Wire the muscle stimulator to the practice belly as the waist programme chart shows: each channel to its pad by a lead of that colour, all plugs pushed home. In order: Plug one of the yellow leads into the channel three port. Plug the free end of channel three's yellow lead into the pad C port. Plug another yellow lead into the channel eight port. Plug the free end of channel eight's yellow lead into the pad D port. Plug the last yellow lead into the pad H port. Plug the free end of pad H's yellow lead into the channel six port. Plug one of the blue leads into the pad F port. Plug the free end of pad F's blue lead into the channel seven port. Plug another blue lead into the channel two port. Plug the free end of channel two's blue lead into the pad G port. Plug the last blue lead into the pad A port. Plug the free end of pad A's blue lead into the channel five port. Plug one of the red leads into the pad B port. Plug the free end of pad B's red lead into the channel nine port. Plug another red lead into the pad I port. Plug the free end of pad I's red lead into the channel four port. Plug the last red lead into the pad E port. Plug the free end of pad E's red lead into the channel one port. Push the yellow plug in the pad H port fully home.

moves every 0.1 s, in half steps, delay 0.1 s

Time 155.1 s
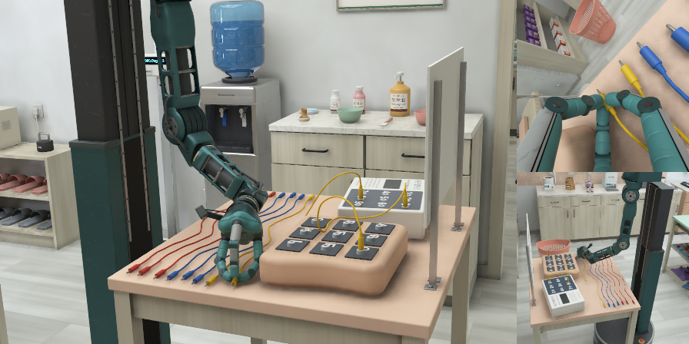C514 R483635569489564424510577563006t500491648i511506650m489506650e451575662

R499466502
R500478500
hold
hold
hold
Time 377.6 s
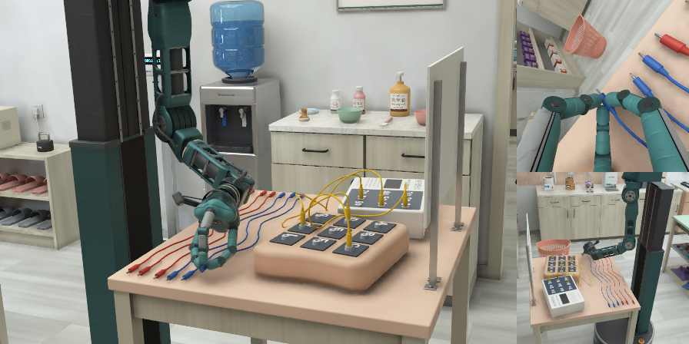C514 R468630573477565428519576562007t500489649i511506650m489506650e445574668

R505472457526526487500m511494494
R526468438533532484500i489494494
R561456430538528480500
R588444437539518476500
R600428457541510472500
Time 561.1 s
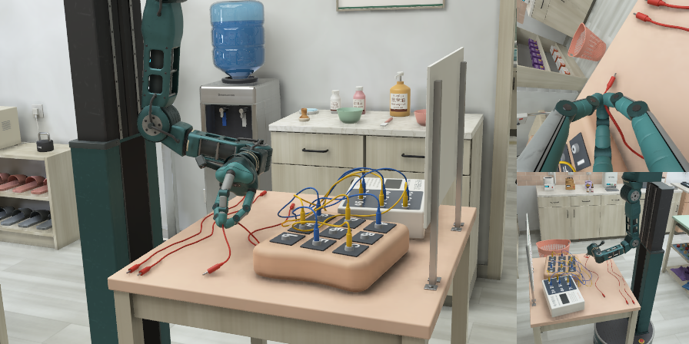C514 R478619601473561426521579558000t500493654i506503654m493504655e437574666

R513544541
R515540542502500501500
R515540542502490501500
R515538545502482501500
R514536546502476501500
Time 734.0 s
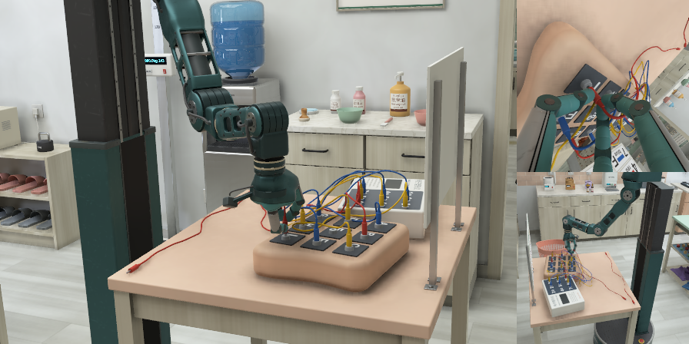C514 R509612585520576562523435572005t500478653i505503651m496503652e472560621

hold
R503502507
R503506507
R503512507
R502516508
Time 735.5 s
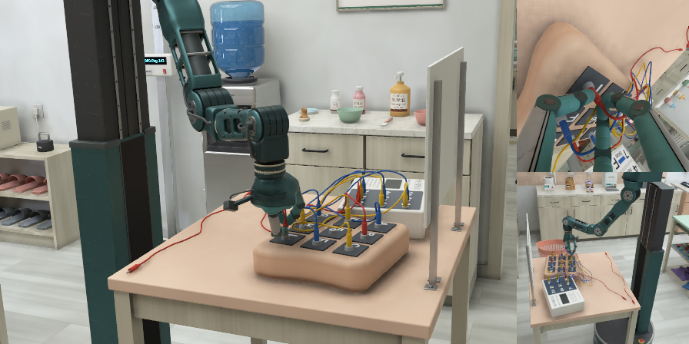C514 R510614585520576562523435573005t500479652i505503652m495503652e472560621

hold
Rt500514495i488493491m513492491
Rt500509498i499500497m501499497
Rt500504500i509505500m491505500
Rt500503500i511506501m488507501
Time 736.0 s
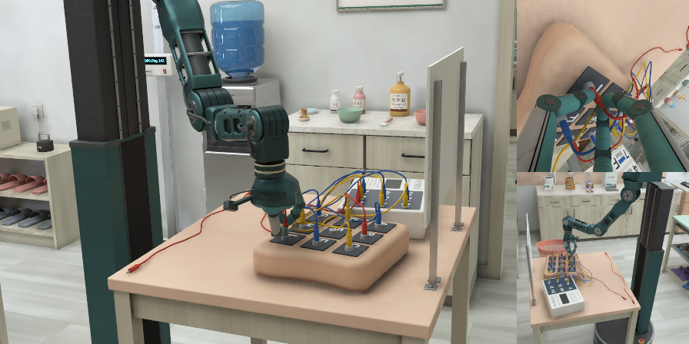C514 R510614585520576562523435573009t500479653i508504651m493504651e472560621

R502506508i511506502m489507501
R502502508i507504501m493504501
R499486497i502501500m498501500
R494466484t500502500
R491454472495510497500
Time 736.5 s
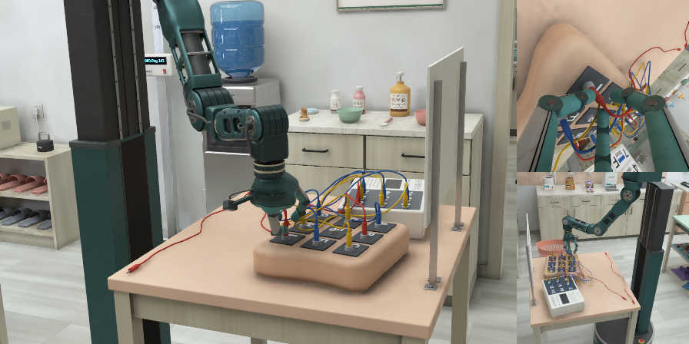C514 R509611584520576562523434572022t500481653i517510652m483510652e472559619

R489452473490522490500t500501500
R496446492490538483500t500499500
R507440515493552475500
R525444549502562470500
R541454582511564466500
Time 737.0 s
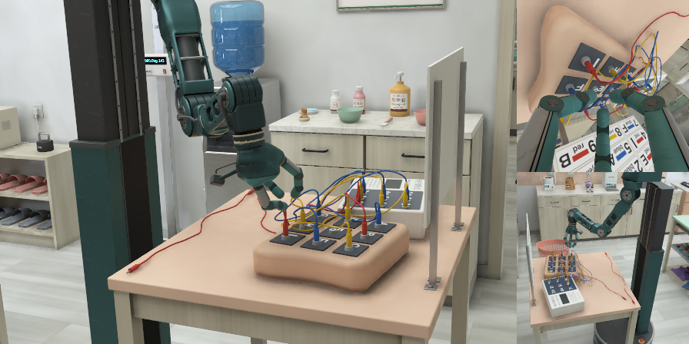C514 R511597584553573543538434565022t500481653i517510652m483510652e464566628

R548468609522562469500
R549476622529560472500
R544482630539556476500
R536486634544554482500
R526494635551550489500
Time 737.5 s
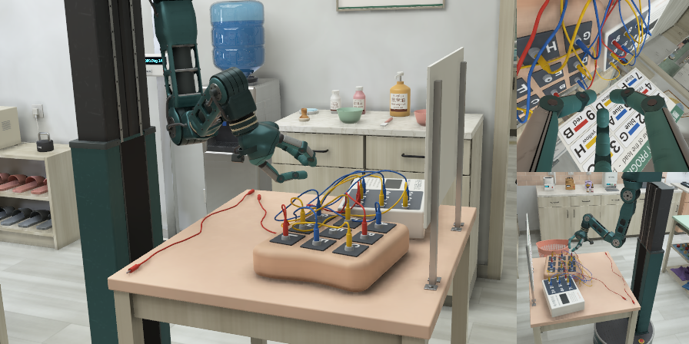C514 R524589615585549520546413521022t500481653i517510652m483510652e453574658

R517500633556548497500
R509512628560546508500
R502526620563540517500
R494544610564534527500
R490558602562528533500
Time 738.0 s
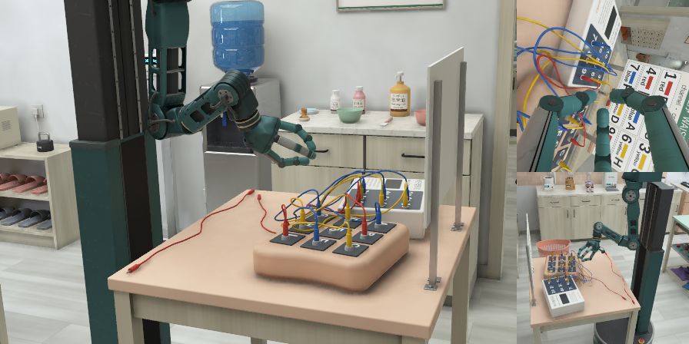C514 R525594647586551510550425457022t500481653i517510652m483510652e437573674

R485568599562522541500
R480570598561518545500
R473570595559516548500
R466566591558514550500
R458558585557514552500
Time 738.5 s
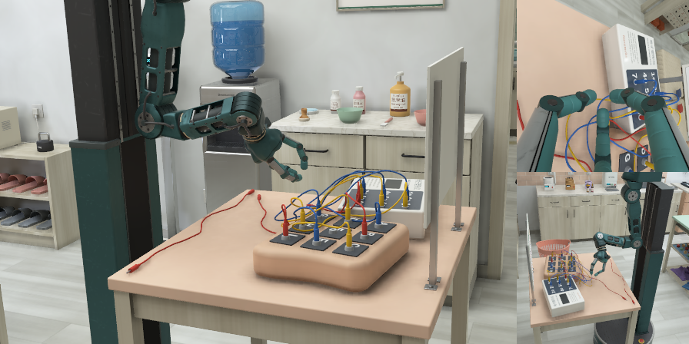C514 R518612672564572529558481420022t500481653i517510652m483510652e433572672

R453550582556514553500
R446540577552514555500
R444534573549514559500
R443528568545512561500
R446524560542510563500
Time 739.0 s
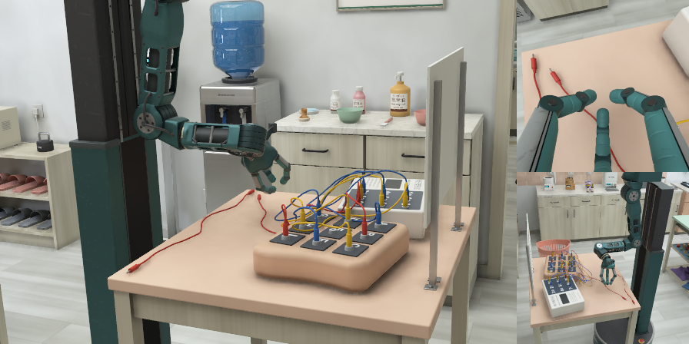C514 R504622693530577557539545419022t500481653i517510652m483510652e433573670

R456524550535510561500
R467524540532510559500
R481524531527510548500
R492522521521510536500
R499514512512508521500
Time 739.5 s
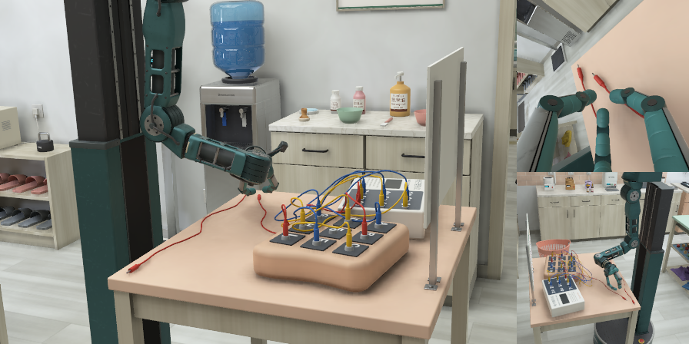C514 R495628704502566575502575434022t500481653i517510652m483510652e439574667

hold
hold
R501506530
R501512559
R499522568
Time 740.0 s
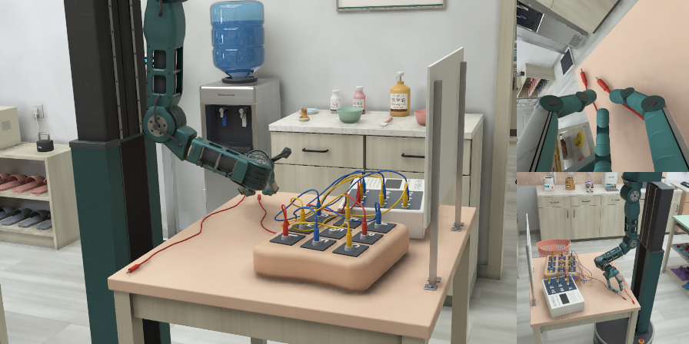C514 R495630710500564577499577436022t500481653i517510652m483510652e438574666

R499528558
R500526534
R501522513
R500516500
R500512500
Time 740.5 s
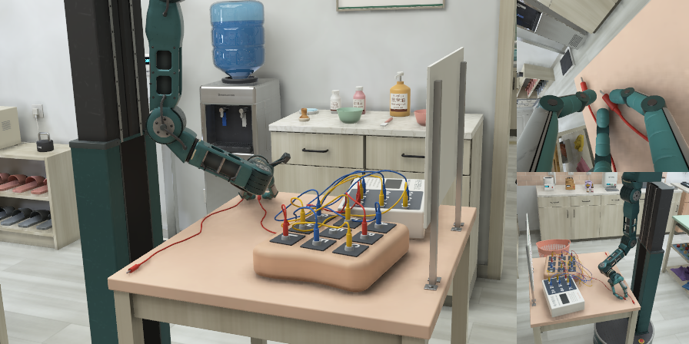C514 R495636718501564577499577436022t500481653i517510652m483510652e441574664

R500510500
R500512500i500500501
hold
Rt500502500i500500502m500500502
R499512502t500504499i499499500m501499500
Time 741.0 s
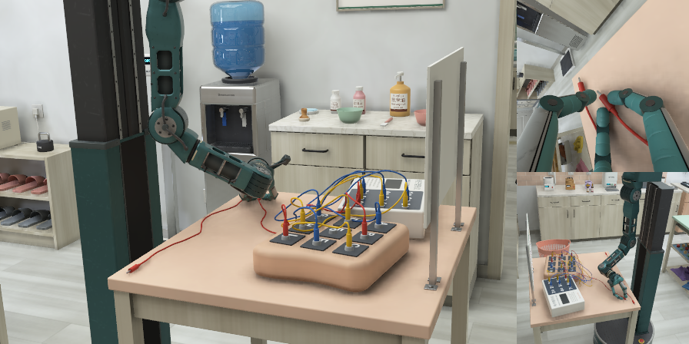C514 R495637718501564577499577436017t500481653i514508651m486508651e442574664

Rt500507497i495497497m505497498
R496512502t500510496i491495495m509495495
R496512502t500505498i495497498m505497498
Rt500504498i493496497m507496497
R499512502t500499500i496498499m504498499
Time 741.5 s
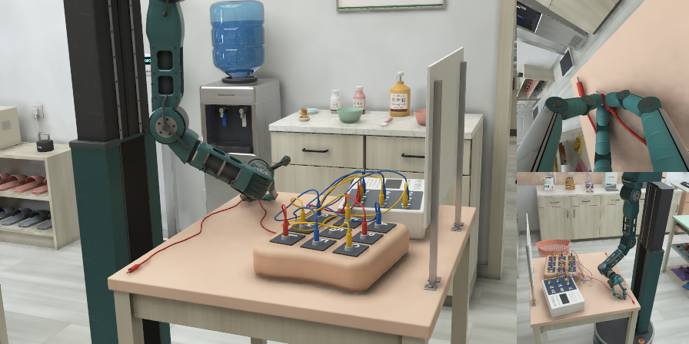C514 R495637718501564577499577436006t500491649i511506650m489506650e442574664

Rt500502499i494496497m506496497
R499514502i493496497m507496497
Ri493496496
R498512503
R498506503
R498496503
R498486503
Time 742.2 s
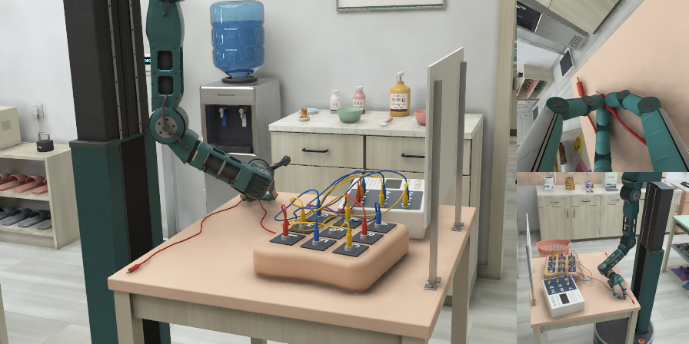C514 R495637718501564577499577436005t500492648i511506650m489506650e442574664

R499476502
R498468499
R498466499
R500478500
hold
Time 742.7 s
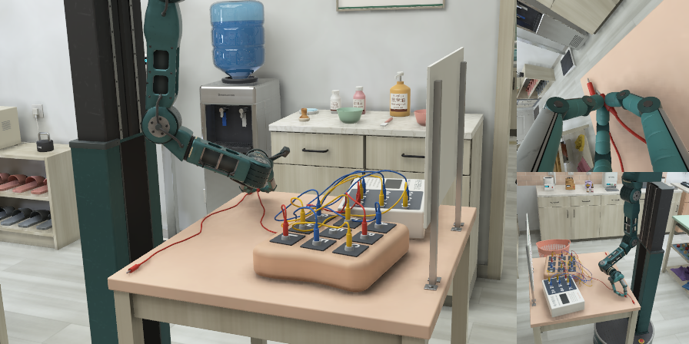C514 R495630718501564576499576436005t500492648i511506650m489506650e437574664

hold
hold
hold
hold
hold
hold
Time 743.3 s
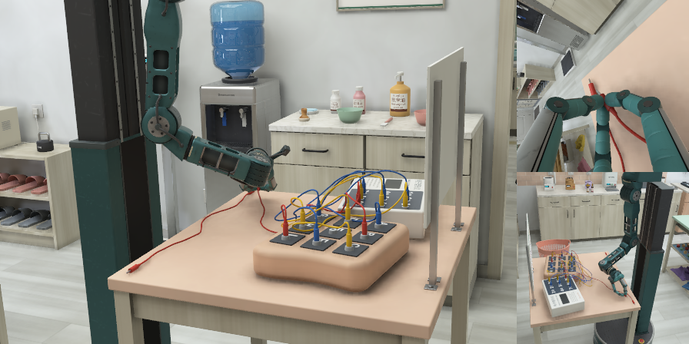C514 R495630718501564577499577436005t500492648i511506650m489506650e437574664

hold
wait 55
R511488491489496502500t500499501i495497498m505497497
R527476482477492501500t500502499i490494495m510494494
R556468466468490500500t500503498i489494494m511494493
R579466453461488500500
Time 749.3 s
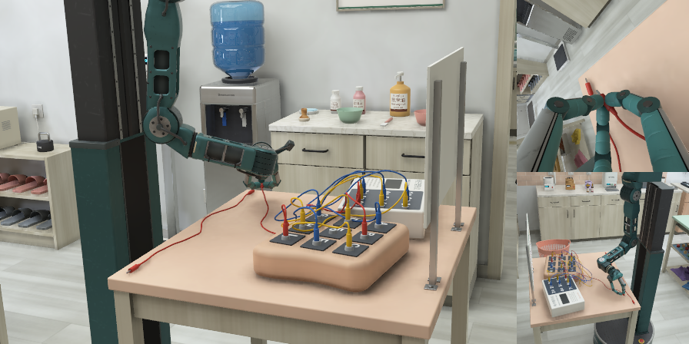C514 R501626714497574567502567426004t500494648i510506650m489506650e441574664

R598462446457492499500t500502499i489494493
R606460449457496499500
R609454452455500498500
R606450452452502496500i489494494
R601444449449506493500
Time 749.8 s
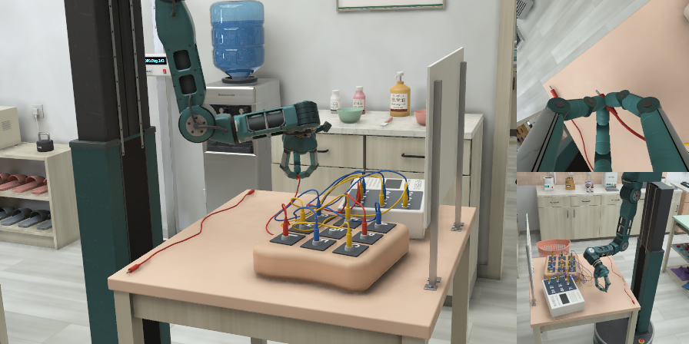C514 R528616700497595532505532405003t500495647i510506650m490506650e465573664

R595440444446510494500
R589438438441512493500
R584438434437512495500
R586444433440510499500
R591454432443510504500
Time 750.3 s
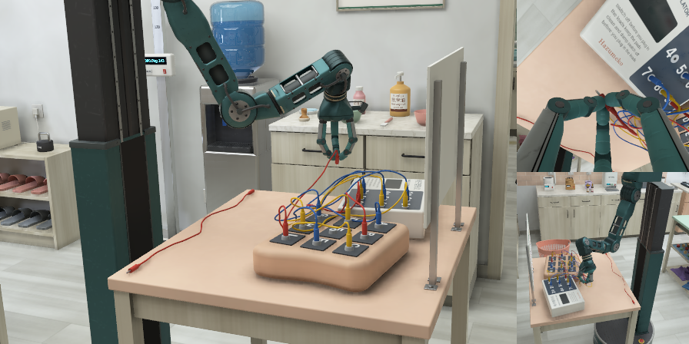C514 R552600682501598480496480402003t500495647i510506650m490506650e490564668

R598476429449508506500
R596500428455506508500
R578526430459502506500
R557544439462498505500
R528550463471494504500
